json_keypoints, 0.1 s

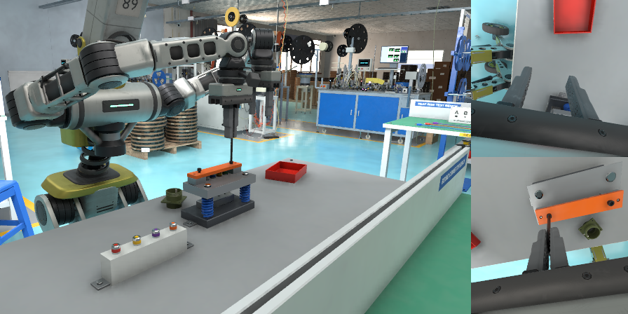R 452 90 991, 0 0 -100, 0 -100 0, 5. L 375 310 1022, 0 0 -100, 100 0 0, 50. Base. Camera 1033 -564 1143, -63 74 -24, 75 66 2
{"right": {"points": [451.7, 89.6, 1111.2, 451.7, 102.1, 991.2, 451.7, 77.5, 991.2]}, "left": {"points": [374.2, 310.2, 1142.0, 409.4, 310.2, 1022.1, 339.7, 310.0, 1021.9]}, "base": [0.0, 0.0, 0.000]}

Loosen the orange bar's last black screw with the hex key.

{"right": {"points": [452.5, 88.4, 1111.2, 447.6, 97.3, 991.2, 457.1, 79.8, 991.2]}, "base": [0.1, 0.0, 0.000]}
